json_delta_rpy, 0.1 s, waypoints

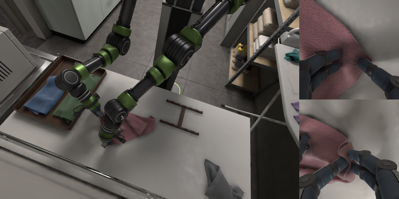R 641 -213 928, -2 15 -99, -31 -94 -14, 0, tips 0 -11 145, 12 6 147, -12 5 147. L 723 -114 869, -2 0 -100, 97 -26 -2, 26, tips 0 22 145, 12 -22 147, -12 -21 146. Base. Camera 859 59 1628, -48 -8 -87, -32 94 9

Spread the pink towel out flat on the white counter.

{"right": {"position": {"x": -0.1, "y": -0.7, "z": -0.4}, "rotation": {"roll": -0.2, "pitch": 0.4, "yaw": 0.6}, "thumb": {"thumb_x": 0.0, "thumb_y": 14.7, "thumb_z": -6.6}, "index": {"index_x": 0.0, "index_y": -12.4, "index_z": -6.2}, "middle": {"middle_x": 0.0, "middle_y": -11.8, "middle_z": -5.8}}, "left": {"position": {"x": -1.8, "y": 0.9, "z": -2.5}, "rotation": {"roll": 0.1, "pitch": 0.3, "yaw": 0.0}, "grip": 0.16, "thumb": {"thumb_x": 0.0, "thumb_y": -3.7, "thumb_z": 0.1}, "index": {"index_x": 0.0, "index_y": 3.6, "index_z": 0.0}, "middle": {"middle_x": 0.0, "middle_y": 3.6, "middle_z": 0.0}}, "base": {"forward": -0.4, "left": 0.2, "turn_left": 0.0}}
